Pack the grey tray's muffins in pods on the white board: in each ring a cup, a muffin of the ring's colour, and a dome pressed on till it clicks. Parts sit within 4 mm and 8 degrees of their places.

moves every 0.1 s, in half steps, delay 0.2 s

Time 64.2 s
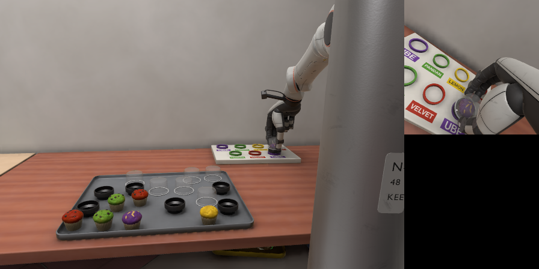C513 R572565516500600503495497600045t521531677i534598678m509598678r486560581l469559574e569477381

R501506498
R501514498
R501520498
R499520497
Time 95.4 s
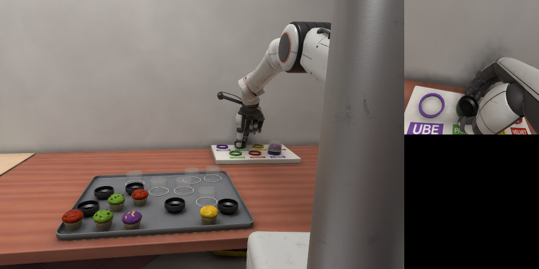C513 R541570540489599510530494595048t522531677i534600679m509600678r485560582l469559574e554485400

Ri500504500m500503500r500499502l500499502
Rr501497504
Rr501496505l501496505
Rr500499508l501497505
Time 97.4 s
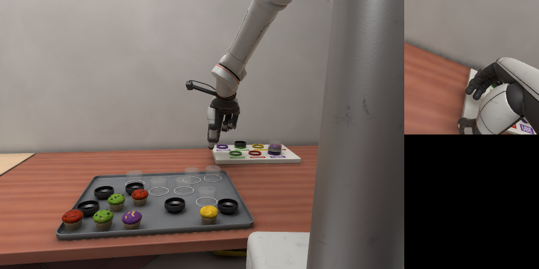C513 R505557490487599509510492599054t522529676i534604678m509604678r486557594l470555585e545443368

R437502411498488499500
R437502411498488499500
R437502411497488501500
R439502412497488501500
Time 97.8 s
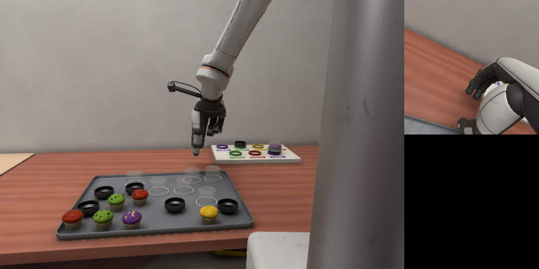C513 R489558468486599508501492600054t522529676i534604678m509604678r486557594l470555585e542437357

R438502409497488501500
R438502409497490501500
R437502411497490501500
R439502412497488501500
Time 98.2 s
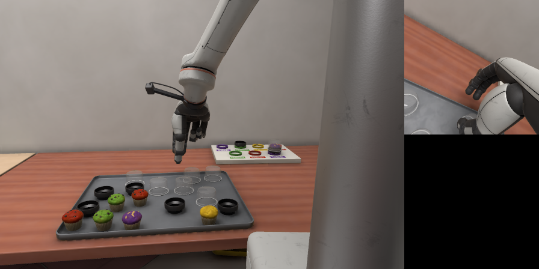C513 R476558449486599506493493600054t522529676i534604678m509604678r486557594l470555585e540433348

R437502411497488501500
R439502412500488500500
R438504414500488500500
R439504412497488501500
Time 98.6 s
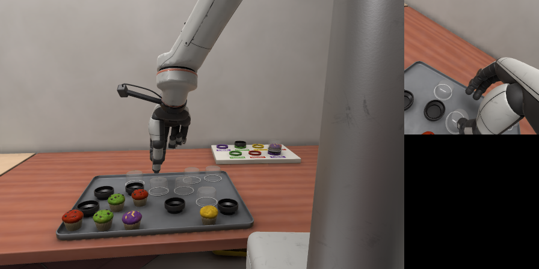C513 R463558432486599505486493599054t522529676i534604678m509604678r486557594l470555585e538431340

R438506416497490501500
R443512419497490501500
R456520437497492501500
R473522463499494502500
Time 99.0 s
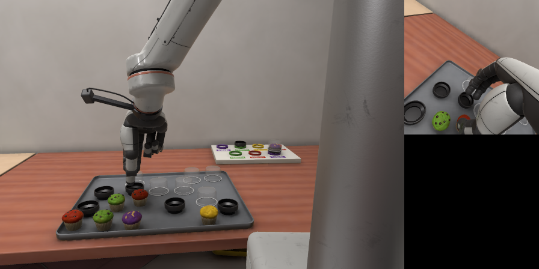C513 R450560413486599504478493597054t522529676i534604678m509604678r486557594l470555585e535431335

R487518483499496502500
R497508493
R501500498
hold
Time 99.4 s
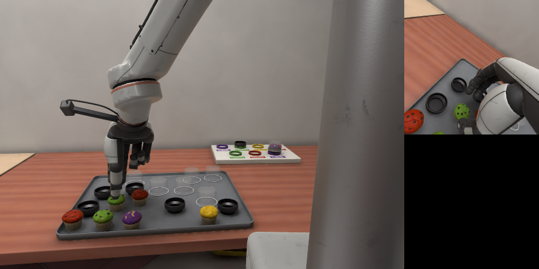C513 R446564408485599503476493597054t522529676i534604678m509604678r486557594l470555585e532432335

hold
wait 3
R502498501
hold
hold
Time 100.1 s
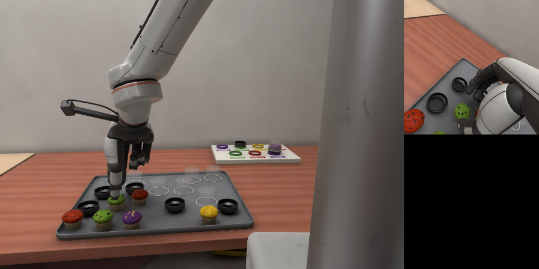C513 R446564408485599503475494597054t522529676i534604678m509604678r486557594l470555585e532432335

hold
R504508498t500504500i500496500m500496500
R502520497
R501530498
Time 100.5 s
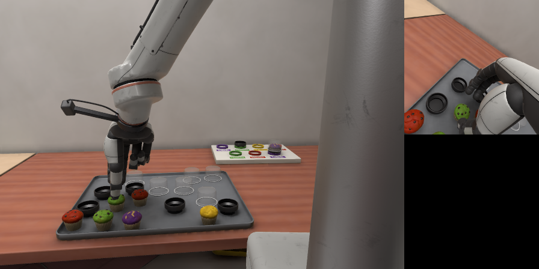C513 R446564408485599503475494597053t522529676i534604678m509603678r486557594l470555585e532432336

R500534500t500501500i500501500
R503528499t500504499i500499500m500498499r500501497l500501497
R503518499t499499500i500501500m500501500r500501500l500501500
Rt500502500i500499500m500499500r500500499l500500499
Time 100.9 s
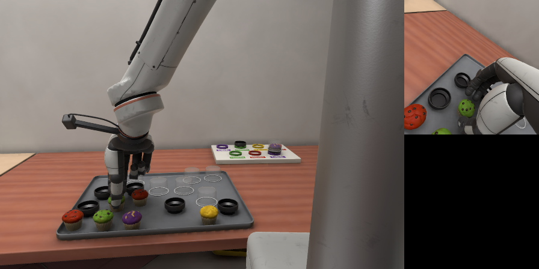C513 R446571408485599503475494597046t522533676i534601678m509600677r486557594l470555584e528434338

Rt500503500i500498500m500498500r500500496l501501497
Rr500500496
Rt500498500i500501500m500501500r500500502l501500502
Rt499497501i500500501m500502501r500500503
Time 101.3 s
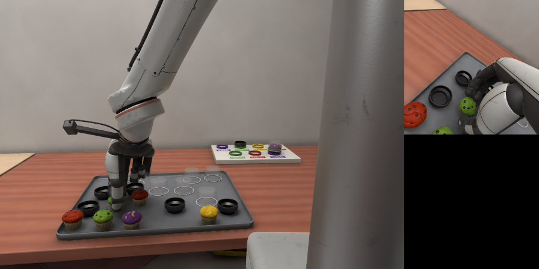C513 R446572408485599503475494597041t522536676i534599677m509598677r486557590l470557581e527435339

Rt499500501i500499501m500498501r500500504l500499504
Rt500503500i500496500m500496500
Rt500505500i500494500m500495500
Rt500505500i500494500m500495500
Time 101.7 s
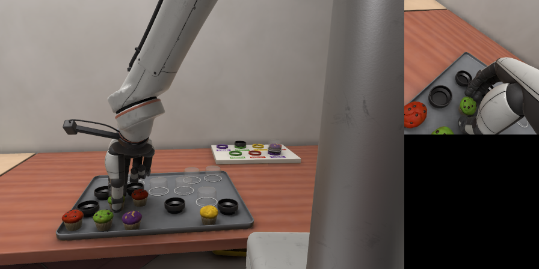C513 R446572408485599503475494597041t521535677i534598678m509597678r486557594l470555585e527435338

Rt500499500i500495500m500495500
Rt500501500i500498500m500499500
Rt500505499i499498499m500499499r500500498l500500498
Rt501507499r500500496l501500496
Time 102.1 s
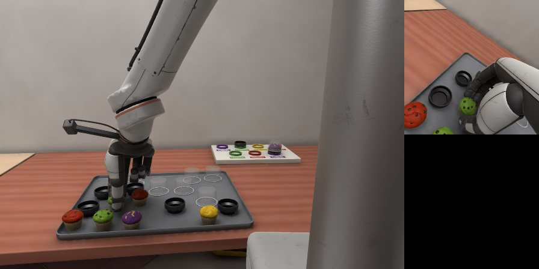C513 R446572408485599503475494597037t521535677i534594678m509593678r486557594l470555585e527435338

R503498499t501508499i499497499m500498499r500500496
R503484499t501506499r500500496l501501496
R503470499m500497499r500500496l500501496
R501464498t500504499i500496499r500500496
R501468498r499501496l500501497
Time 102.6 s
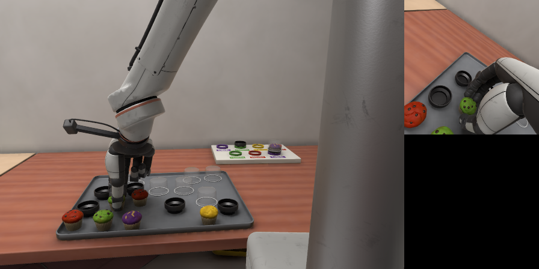C513 R446570408485599503475493597034t521538677i533594678m509593678r486557589l470556580e529434337

R500480500
hold
R503498499r500502499
hold
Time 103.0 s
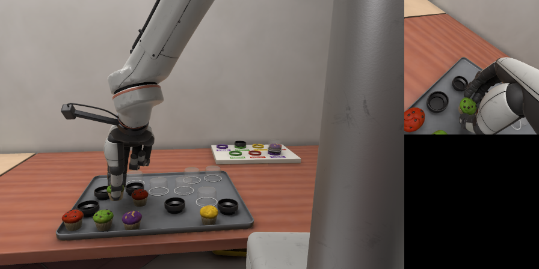C513 R446565408485599503475493597033t521539676i534593678m509592677r486558585l470557577e532432336

R503494499
R500484500
R502468504
R518450520500502500500
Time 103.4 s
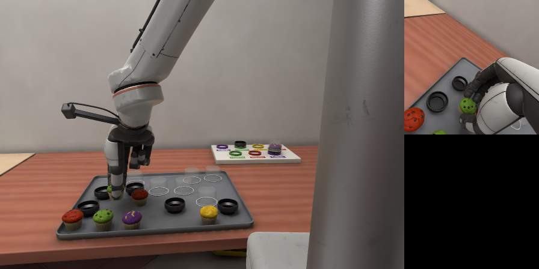C513 R446564408485599503475494597032t521539676i534593678m509592677r486559584l470557576e532432335

R535442542500506500500
R550456565500508500500
R559476577498510499500
R564490583498510499500
